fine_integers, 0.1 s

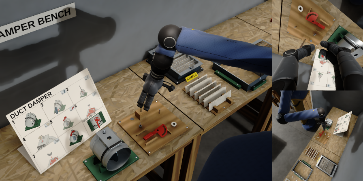R 677 -594 1127, 23 3 -97, -21 98 -2, 15, tips 0 -19 176, 15 18 178, -15 18 179. Base. Camera 135 191 2086, 44 -58 -68, -79 -61 0
67696,-59434,112693,-3037,28960,99,1481,0,-1947,17644,1517,1766,17837,-1517,1804,17853,0,0,0

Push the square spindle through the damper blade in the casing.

68716,-60427,112698,-3214,29218,19,1539,0,-1947,17639,1517,1818,17831,-1517,1792,17855,1,-6,-1
